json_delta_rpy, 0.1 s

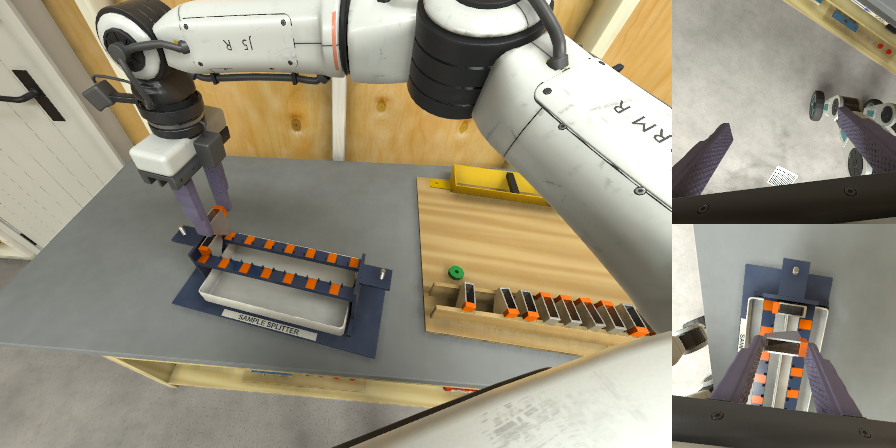R 511 82 202, 3 7 -100, 85 -52 -1, 51. L 180 450 235, 0 0 -100, 29 -96 0, 128. Base. Head -17 48. Camera 145 -23 540, 63 -20 -75, -30 -96 0

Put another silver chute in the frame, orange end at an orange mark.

{"right": {"position": {"x": 0.6, "y": 0.9, "z": -1.4}, "grip": 0.32}}
